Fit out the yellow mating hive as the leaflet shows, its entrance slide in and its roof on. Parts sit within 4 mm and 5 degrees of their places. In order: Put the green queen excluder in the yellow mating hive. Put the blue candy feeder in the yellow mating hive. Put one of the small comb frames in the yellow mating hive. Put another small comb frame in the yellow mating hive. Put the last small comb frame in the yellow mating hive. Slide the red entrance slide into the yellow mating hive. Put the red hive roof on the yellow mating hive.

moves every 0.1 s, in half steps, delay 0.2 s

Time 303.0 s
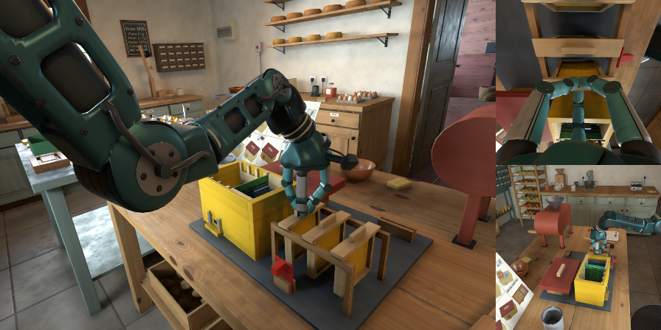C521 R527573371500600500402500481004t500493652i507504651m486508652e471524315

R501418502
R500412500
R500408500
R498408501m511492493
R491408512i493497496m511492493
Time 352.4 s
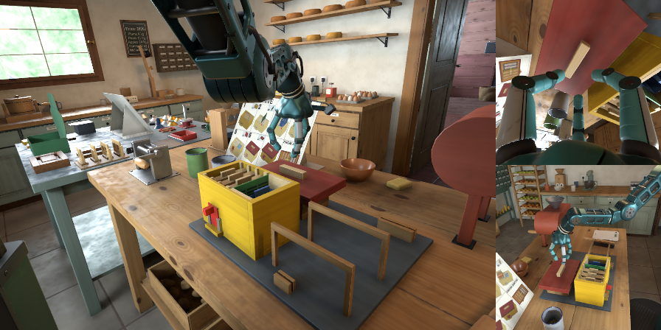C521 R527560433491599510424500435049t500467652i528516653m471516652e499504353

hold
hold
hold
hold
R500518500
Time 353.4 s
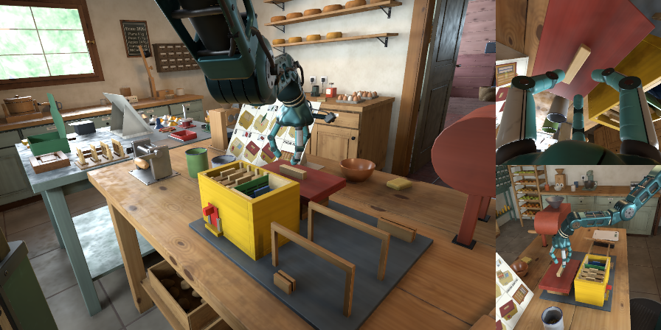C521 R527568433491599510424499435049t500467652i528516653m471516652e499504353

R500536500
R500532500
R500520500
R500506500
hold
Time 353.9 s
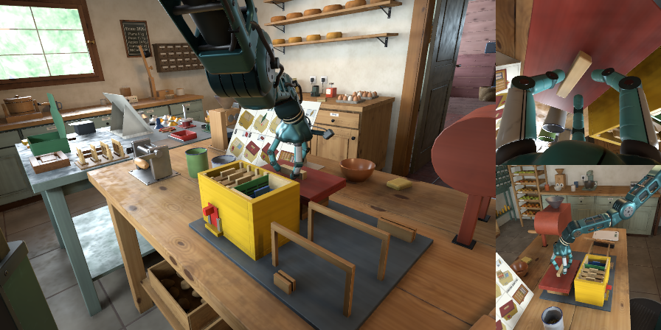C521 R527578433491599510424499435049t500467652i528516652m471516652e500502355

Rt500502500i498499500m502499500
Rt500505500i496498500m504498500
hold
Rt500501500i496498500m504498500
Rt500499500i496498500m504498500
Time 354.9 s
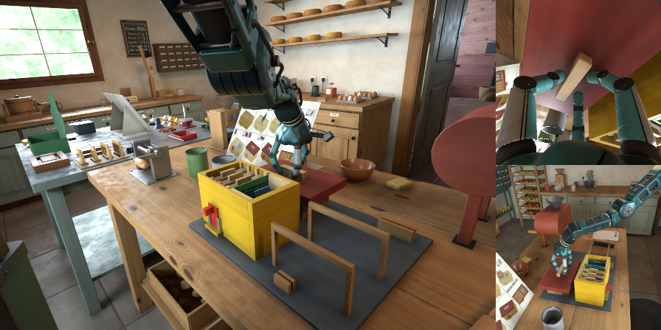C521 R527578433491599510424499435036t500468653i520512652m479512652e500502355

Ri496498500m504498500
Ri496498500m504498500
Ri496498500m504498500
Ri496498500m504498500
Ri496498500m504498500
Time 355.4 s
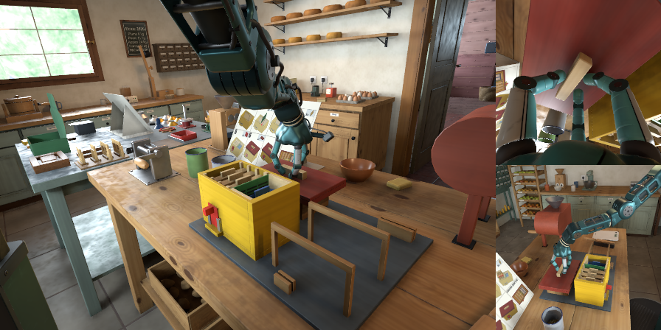C521 R527578433491599510424499435028t500468653i515509652m484509652e500502355

Ri496498500m504498500
Ri496497500m504498500
Ri496497500m504498500
Ri495497500m504498500
Ri495497500m504498500
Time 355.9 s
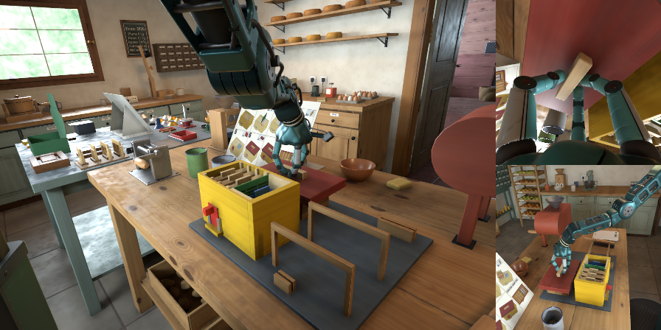C521 R527578433491599510424499435019t500468653i509505653m490506652e500502355

Rm504498500
Rm505497500
Rt500505499i493496496m506497497
Rt500510497i487493491m511493492
Rt500514495i482490487m516491487
hold
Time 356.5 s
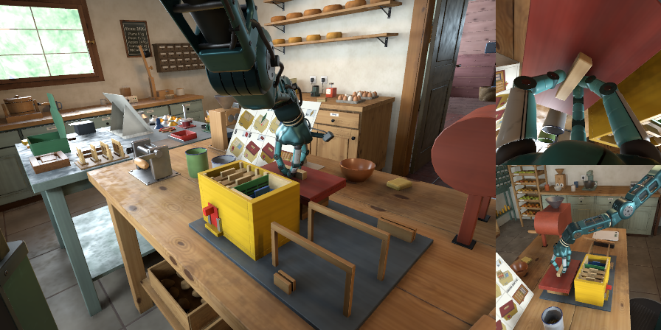C521 R527578433491599510424499435013t500470652i506503653m493504653e500502355

Rt500513495i483490488m516491489
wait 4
R500496500
hold
hold
hold
R500472500
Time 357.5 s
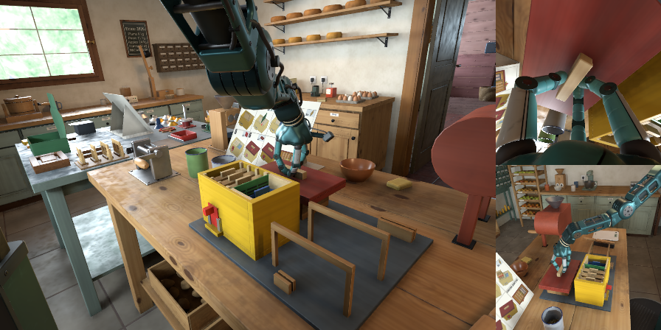C521 R527578433491599510424499435011t500471652i505503652m494504652e500502355

R500446500
R500426500
R498418497
R492412493
R483416483
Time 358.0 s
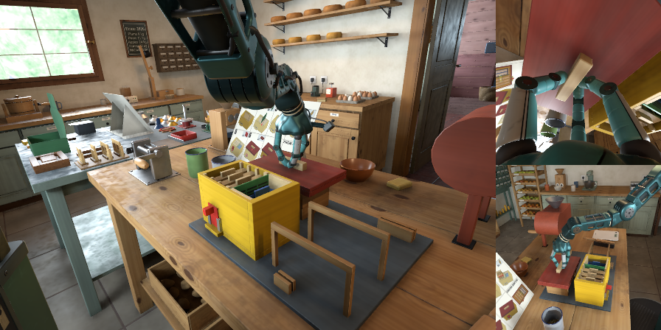C521 R527567433491599510424500435011t500471652i505503652m494504652e499505352

R464430467
R446448450500500500500
R433472435500502497500
R426486430
R422496428500502497500
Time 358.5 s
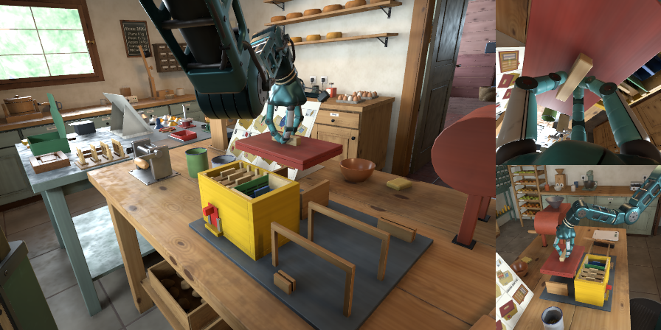C521 R519550425491599511424501435011t500471652i505503652m494504652e493513345

R424500430500502497500
R425502428500504497500
R429504433
R445520449502502499500
R465534466502502499500
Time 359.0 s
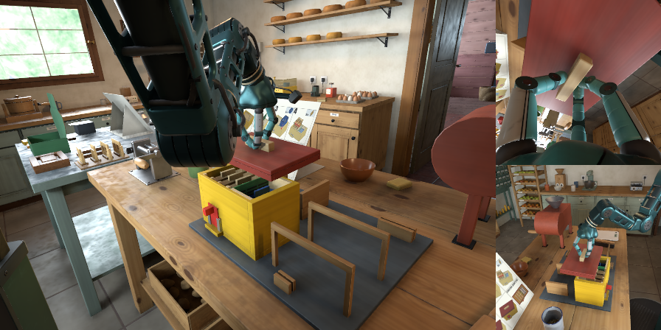C521 R499549408495599513422504437011t500471652i505503652m494504652e483524330

R484528482
hold
hold
hold
hold
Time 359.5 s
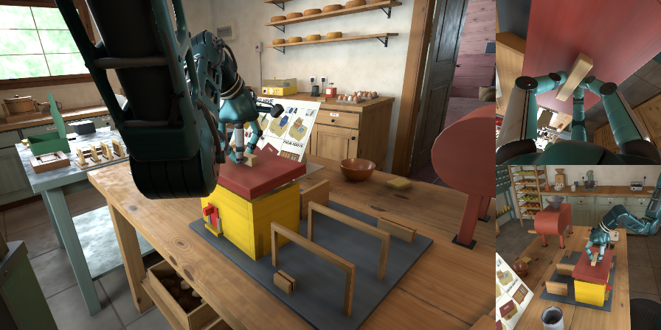C521 R493554401496599514422505438011t500471652i505503652m494504652e481527323

hold
R499500498
hold
hold
hold
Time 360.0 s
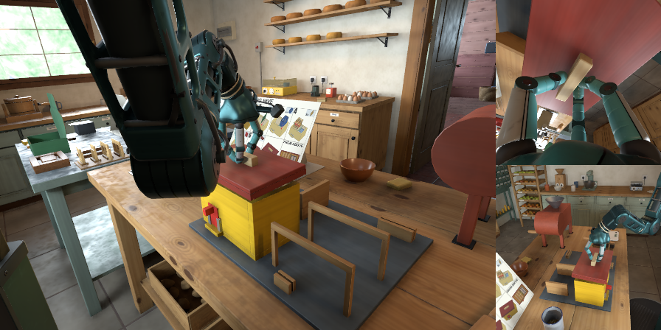C521 R493554401495599513422505438011t500471652i505503652m494504652e481527323

hold
R501502502498500501500
R502506503497500502500
R504508505495500504500
R502508506495500504500
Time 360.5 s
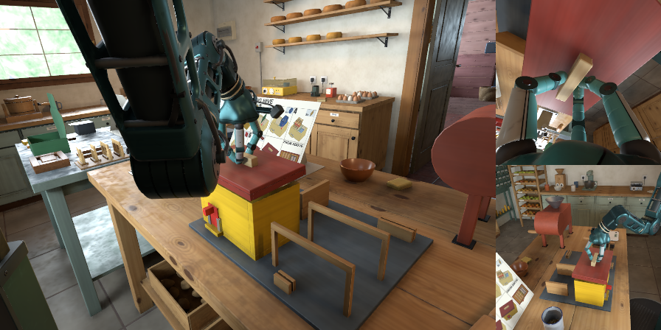C521 R493555402495599513422504438011t500471652i505503652m494504652e481526324

R502510503
R500510500498500501500
R500510497
R500510500
R502512499
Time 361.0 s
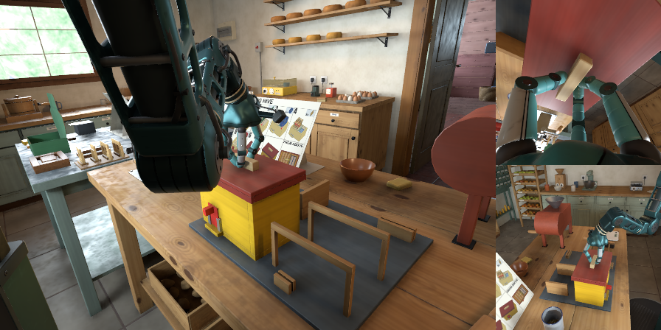C521 R493557403493599509422500438011t500471652i505503652m494504652e481526325

R500510500
R500510500
R499510498
R499510498
R499508498
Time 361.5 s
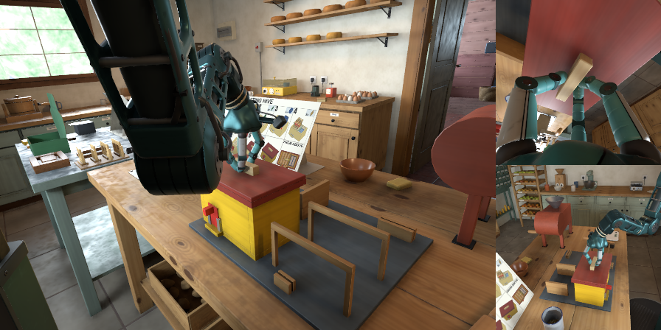C521 R493561403493599509422500438011t500471652i505503652m494504652e481526324

R500504500
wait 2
R500502500t500506498i491495495m508495495
Rt500499500i499500500m501500500
Ri501500500m499500500
Rt500499500i501501500m499501500
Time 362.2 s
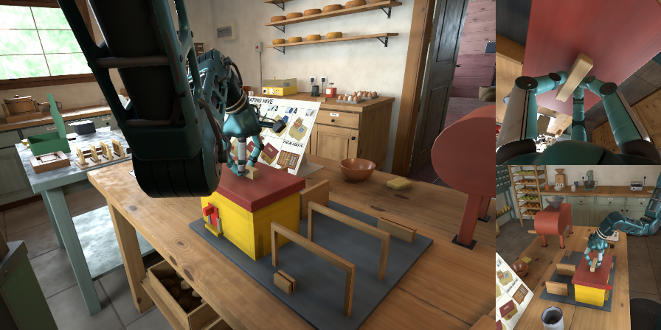C521 R493562402493599510422500438012t500471652i506503653m493504652e481526324

Rt500499500i502501499m499501499
Rt500497500i502501499m498501499
Rt500490500i512507499m489506500
Rt500490500i520512499m483510500
Rt500494501i520512500m484509501
Rt500500501
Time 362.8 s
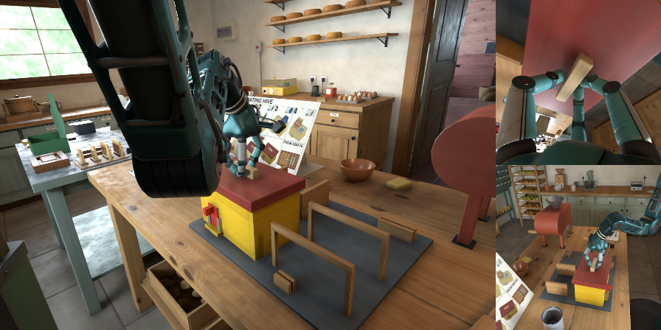C521 R493562403493599510422500438027t500463652i512507652m487508652e481527323

R500488500t500503500i509505501
R500470500t500504500i506504501
R501450502t500504500i501501501
R500436500t500504500i498499501
R500428500t500505500i496498500
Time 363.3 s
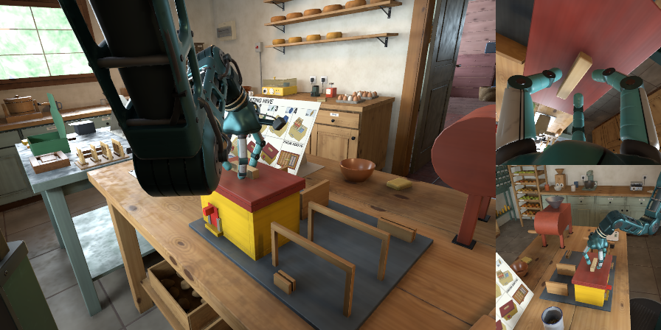C521 R493558403493599510422500438051t500463653i530517652m474515652e481526325

R500424500t500505500i497498500
R500422500
R501420502
R501424502
R500434500
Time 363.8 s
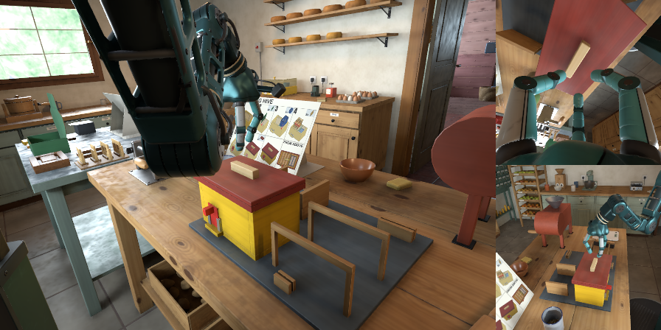C521 R493539403493599510422501438044t500469653i527516652m474515652e482521334

R500454500
R500476500
hold
hold
hold
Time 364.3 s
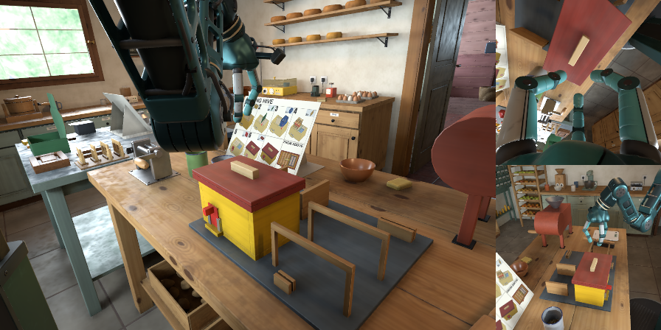C521 R493527403493599510422500438044t500470653i527515652m474515652e482518340

hold
hold
hold
R501500502
hold
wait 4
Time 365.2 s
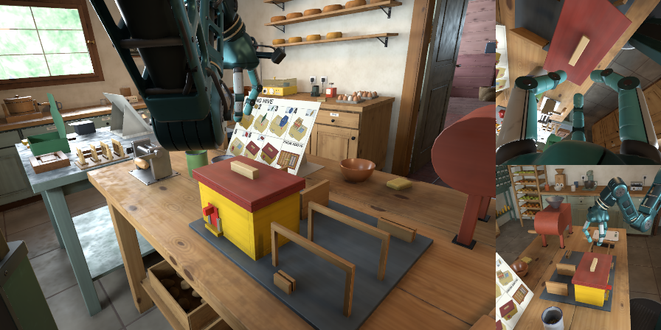C521 R493527403493599510422500438044t500470653i527515652m474515652e482518340

hold
hold
hold
hold
hold
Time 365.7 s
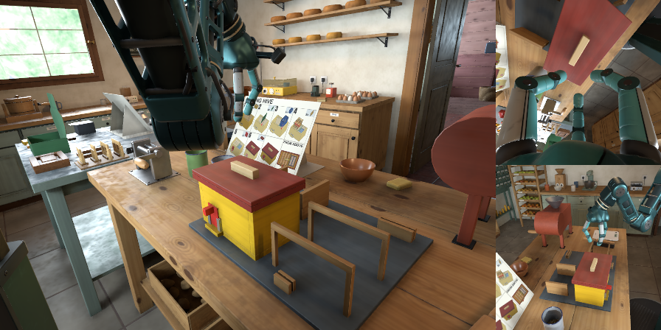C521 R493527403493599510422500438044t500470653i527515652m474515652e482518340

hold
hold
hold
hold
hold
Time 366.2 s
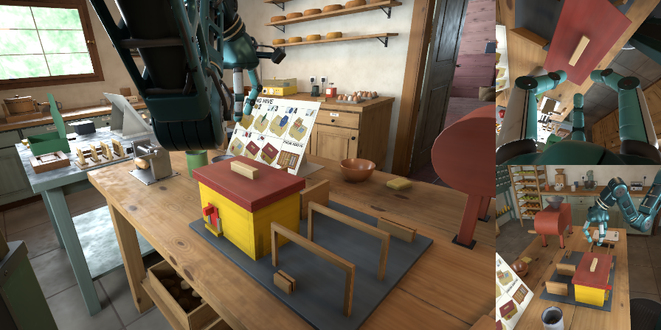C521 R493527403493599510422500438044t500470653i527515652m474515652e482518340

done
